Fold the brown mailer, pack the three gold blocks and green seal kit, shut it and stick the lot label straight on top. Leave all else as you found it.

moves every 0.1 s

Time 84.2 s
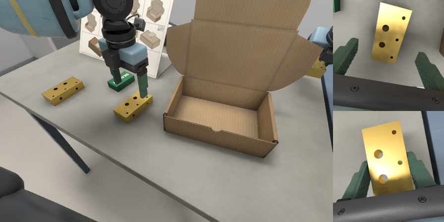C548 R618572370525583550589500455055e596534265 L474573336500600501581500442090e403520305 E519547

L499515498499500500487
L499530497
L499534498500500500500
L500529499e500508502
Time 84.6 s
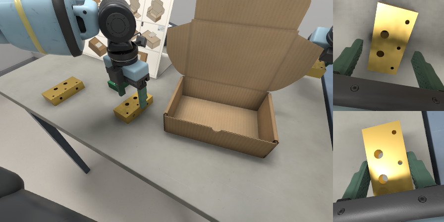C548 R618572369525583550589500455055e597534265 L474585335500600500581500442077e403525306 E519547

L500523499e501507502
L500517500e499506501
L499510499e500505501
hold
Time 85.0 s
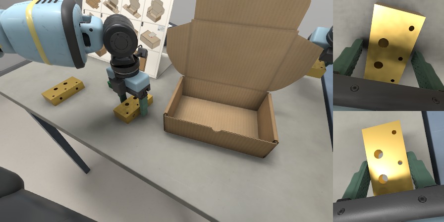C548 R618572370525583550589500455055e597534265 L474591335500600500581500442077e403527307 E519547

hold
L500499500500500500460
L500499500500500500460
L500499500500500500460
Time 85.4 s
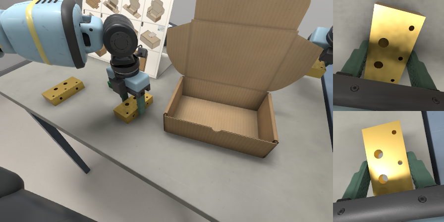C548 R618572370525583550589500455055e597534265 L474591335500600500581500442055e403527307 E519547

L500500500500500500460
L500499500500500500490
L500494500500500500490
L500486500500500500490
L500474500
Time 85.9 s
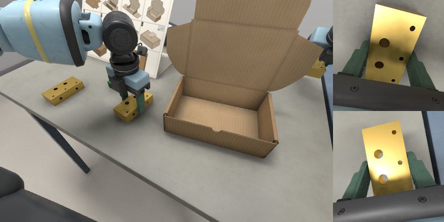C548 R618572369525583550589500455055e597534265 L474588335500600500581500442055e403527307 E519547

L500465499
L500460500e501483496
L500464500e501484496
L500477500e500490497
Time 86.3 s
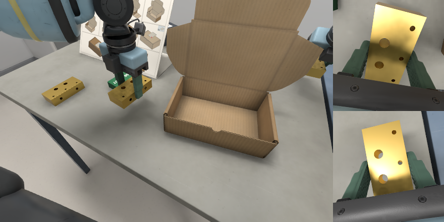C548 R618572370525583550589500455055e597534265 L474573335500600500581500442055e403520305 E519547

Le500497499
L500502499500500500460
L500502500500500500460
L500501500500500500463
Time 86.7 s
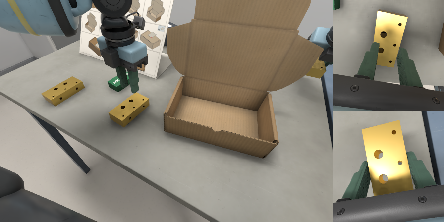C548 R618572370525583550589500455055e597534265 L474572335500600500581500442022e403520305 E519547

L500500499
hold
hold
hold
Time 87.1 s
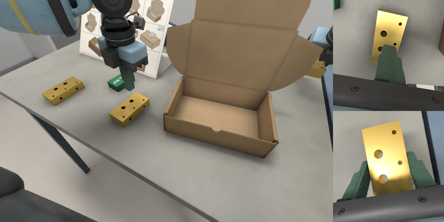C548 R618572370525583550589500455055e597534265 L474572335500600500581500442000e403520305 E519547

L495502495500499500540
L492504491500497500540
L494503493500498500540
L498501498500500500540
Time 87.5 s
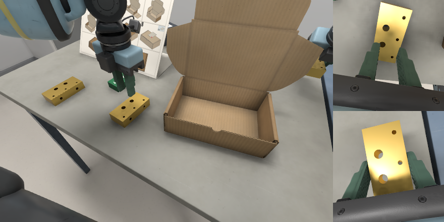C548 R618572370525583550589500455055e597534265 L472573332500600500583500444035e401521304 E519547

L500500500500500500540
L500500500500500500540
L500500500500500500534
hold
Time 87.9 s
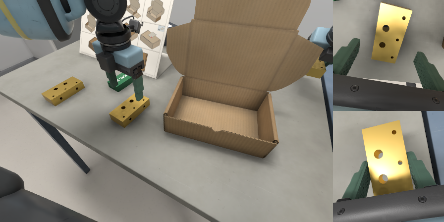C548 R618572370525583550589500455055e597534265 L472573332500600500583500444090e401521304 E519547

hold
hold
L499515498500499500487
L499530496e498510502
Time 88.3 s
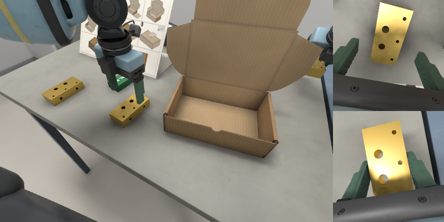C548 R618572370525583550589500455055e597534266 L472578332500600500583500444081e401522304 E519547

L499534497e498511502
L499529499e499510502
L499523499
L500517500
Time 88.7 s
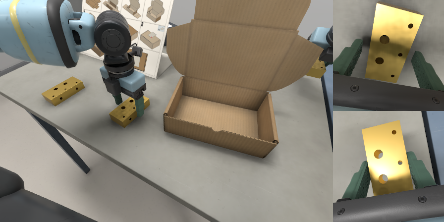C548 R618572370525583550589500455055e597534265 L472589331500600500583500445077e400526305 E519547

L500510500
hold
hold
L500499499500500500460
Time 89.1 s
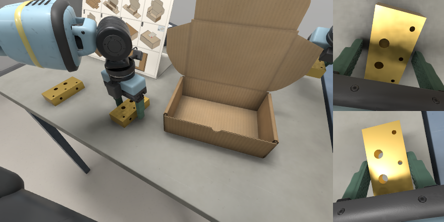C548 R618572370525583550589500455055e597534265 L472591332500600500583500445077e400527306 E519547

L500499499500500500460
L500500500500500500460
L500500500500500500460
L500500500500500500490
L500500500500500500490
L500499500500500500490
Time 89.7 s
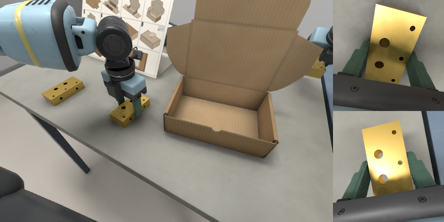C548 R618572370525583550589500455055e597534265 L472591331500600500583500445055e400527306 E519547

L500494500
L500487500
L500474500
L500464500
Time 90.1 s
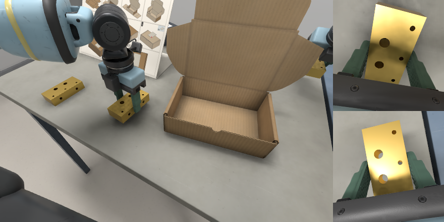C548 R618572369525583550589500455055e597534265 L472583331500600500583500445055e400526305 E519547

L500460500e501483496
L500464500e501484496
L500477499e500490497
Le500497499
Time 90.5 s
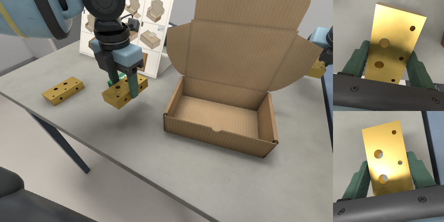C548 R618572370525583550589500455055e597534265 L472571331500600500583500445055e400520304 E519547

hold
L500499500
L504497500500499500500
L524491498500495500500
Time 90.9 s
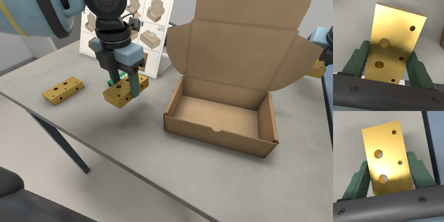C548 R618572370525583550589500455055e597534265 L474571331500600500584500446055e401519304 E519547

L545485497501491500500e540486511
L556484497501490500500e550484511
L557487496500490500500e551487508
L556493496500491500500e553492506
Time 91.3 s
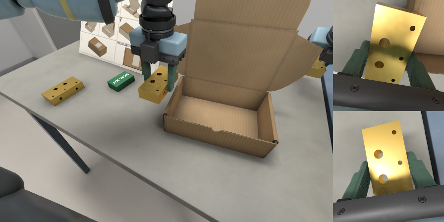C548 R618572370525583550589500455055e596534265 L498565330499600499591500459055e422514309 E519547

L556498496501493499500e554495503
L557501496501493499500e555498500
L554506496501493500500e552504498
L538520496e537511500
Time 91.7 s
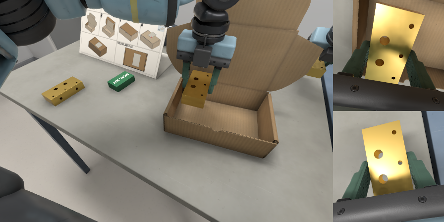C548 R618572370525583550589500455055e596534265 L522568329499600500595501469055e446514310 E519547

L520535498500498499500e518517503
L506541500e507518505
L500540500e502517505
L499532500
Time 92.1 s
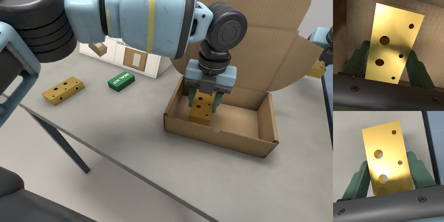C548 R618572369525583550589500455055e597534265 L525586329500600500595500470055e451521311 E519547

L499523500
L499511500
hold
hold
L499506499500500500515
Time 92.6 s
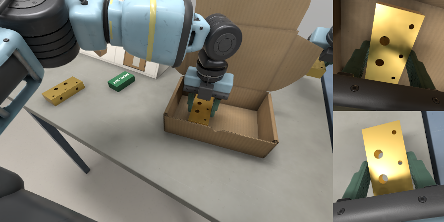C548 R618572370525583550589500455055e597534266 L525589329500600500595500470055e451524312 E519547

L499506499500500500514
hold
hold
hold
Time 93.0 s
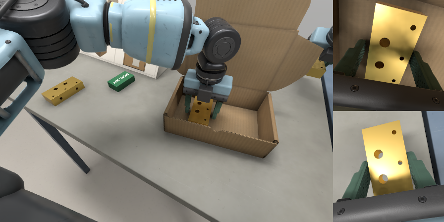C548 R618572370525583550589500455055e597534265 L525590329500600500595500470069e451525312 E519547

L499496500
L500489500
L500471500
L499454500500500500521
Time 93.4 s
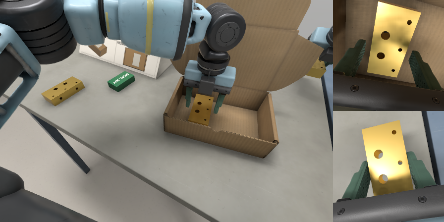C548 R618572370525583550589500455055e597534265 L525581329500600500595500470069e450522311 E519547

L490451502e492475494
L479458505500501501500e482477495
L459476510500503500500e464487500
L443494513500504500500
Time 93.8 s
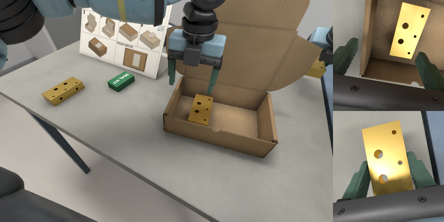C548 R618572370525583550589500455055e596534266 L512567332500600501595500467090e441513310 E519547

L436503514499504500500
L438503514499504500500
L440504513500504501500e449505493
L440503513500504501500e451504489
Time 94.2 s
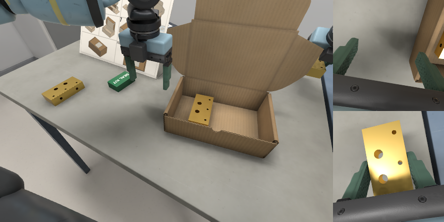C548 R618572370525583550589500455055e597534265 L484569338500600500592500461090e416516308 E519547

L440503513500504500500e452509487
L439504514500504500500e455510485
L439503514500504501500
L439502513499504501500
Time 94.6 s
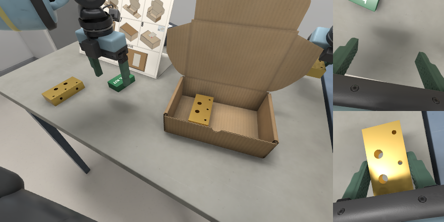C548 R618572370525583550589500455055e597534265 L457570343500600500590500456090e396520301 E519547

L440503513499504500500
L440504514500503500500e468511480
L438504514500503501500e472509480
L440503513500504500500e476511482
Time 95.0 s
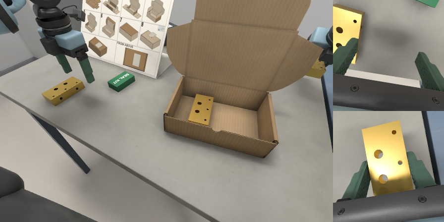C548 R618572370525583550589500455055e597534265 L430572349500600500587500451090e382526293 E519547

L440503514500504500500e479509482
L443503513500504501500
L465501507
L490500502
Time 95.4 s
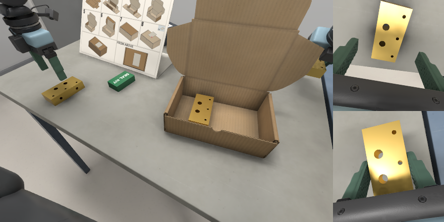C548 R618572369525583550589500455055e597534265 L411573353500600500585500447090e375529286 E519547

hold
L501500500
L500502500500500500487
L500515499
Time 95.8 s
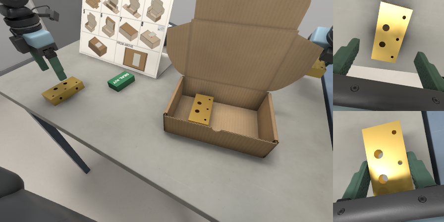C548 R618572369525583550589500455055e597534265 L411574353500600500585500447079e375529286 E519547

L500529497
L500533498
L500529499
L500523499
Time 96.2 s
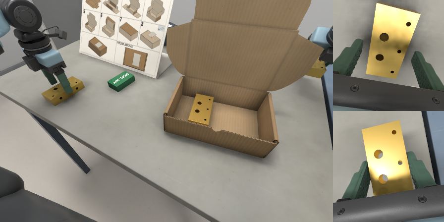C548 R618572369525583550589500455055e597534265 L411587352500600499585500447077e373533286 E519547

L500517499
L500509500
L500503500
hold
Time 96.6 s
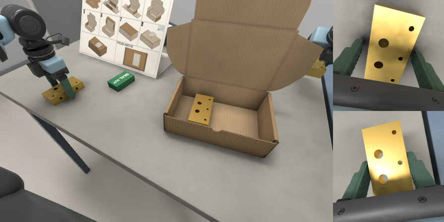C548 R618572369525583550589500455055e597534265 L411591352500600500585500447077e373535286 E519547

L500500500500500500460
L500500500500500500460
L500500500500500500460
L500500499500500500460
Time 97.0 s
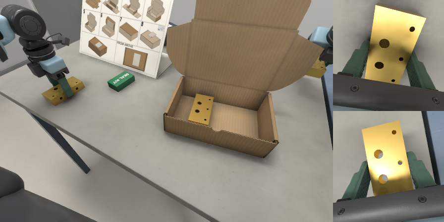C548 R618572369525583550589500455055e597534265 L411591352500600500585500447055e373535286 E519547

L500499499500500500490
L500494499500500500490
L500486500500500500490
L500474501e501490499
L500465500
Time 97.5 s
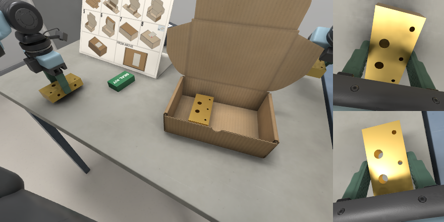C548 R618572369525583550589500455055e597534265 L411586352500600499585500447055e373533286 E519547

L501460500
L500463500
L500477500
hold
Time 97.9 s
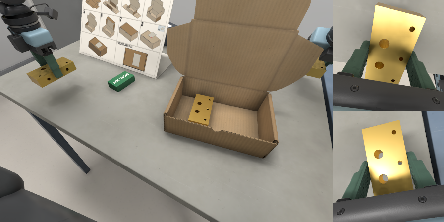C548 R618572370525583550589500455055e597534265 L411571352500600500585500447055e375529286 E519547

hold
hold
hold
L525496493
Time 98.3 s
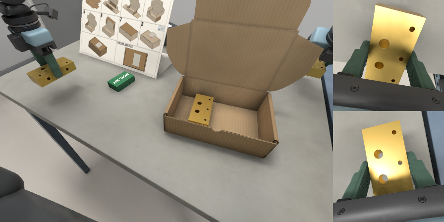C548 R618572370525583550589500455055e597534265 L413572352500600500585500447055e375529286 E519547

L550493487e513490511
L560491485e519486515
L559491485e521488516
L558492484e525489518
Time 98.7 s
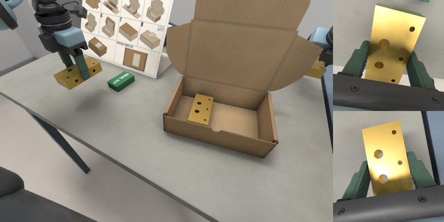C548 R618572370525583550589500455055e597534265 L438569346500600500585500447055e382525293 E519547

L558492485e527487517
L558493485e532486518
L559493485501500500500e536486518
L559494485501499500500e538488517
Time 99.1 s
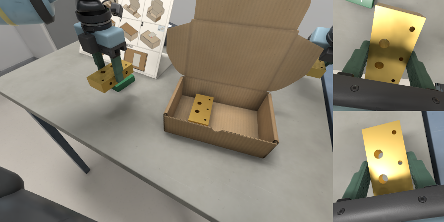C548 R618572370525583550589500455055e597534265 L464566340499600500585501447055e396519301 E519547

L559496485500498499500e542489516
L558497486500496499500e544490514
L558498486500495500500e547489511
L558498486501494500500
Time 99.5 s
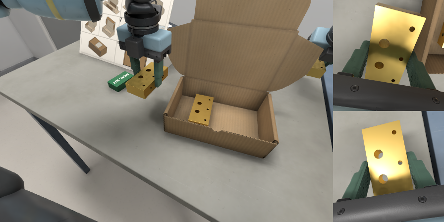C548 R618572369525583550589500455055e597534265 L491566334499600500588500453055e416514308 E519547

L559499486501494499500
L558499487500495499500
L558499487500495500500e554496499
L559499486501494500500e556496495
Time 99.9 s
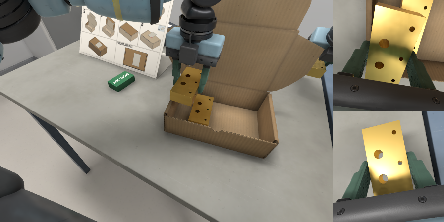C548 R618572369525583550589500455055e597534265 L517566329499600500592501461055e440513310 E519547

L558499486501494499500e554500492
L559500486500494499500e557504488
L556503487500495500500e556507484
L542516490501496500500e542512488
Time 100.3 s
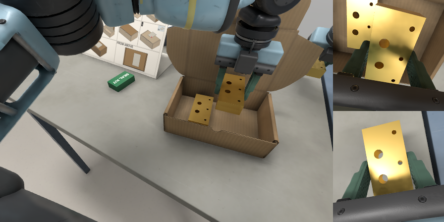C548 R618572369525583550589500455055e596534265 L542568323500600500595500468055e465515305 E519547

L525531494e524516495
L509540498500499499500e509520503
L501541500e501520506
L498534501e499515505
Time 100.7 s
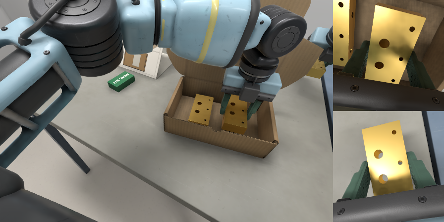C548 R618573370525583550589500455055e597534265 L546585322500600500595500470055e472523305 E519547

L498524500
L499512500
hold
hold
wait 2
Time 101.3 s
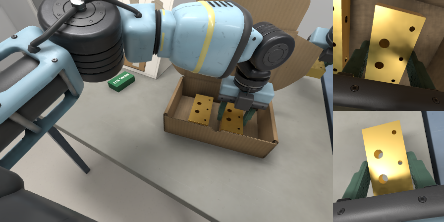C548 R618573370525583550589500455055e597534266 L546590323500600500595499470055e472526306 E519547

R500493488500499500500 L499501500501500501515
R500488477 L499501500501500501514
R501485471500499500500
R499486469
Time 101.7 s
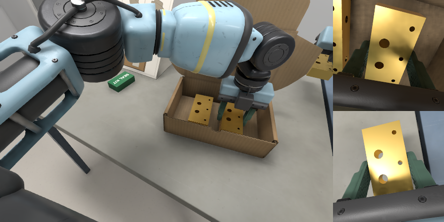C548 R618569362525583550590500456055e608531257 L546590323500600500595500470055e472526306 E519547

R499481460500498500500 L499497500
R500477450500498500500 L500490500500500500500
R500474445500498500500 L501471499
R499475444500498500500 L499454500500500500521
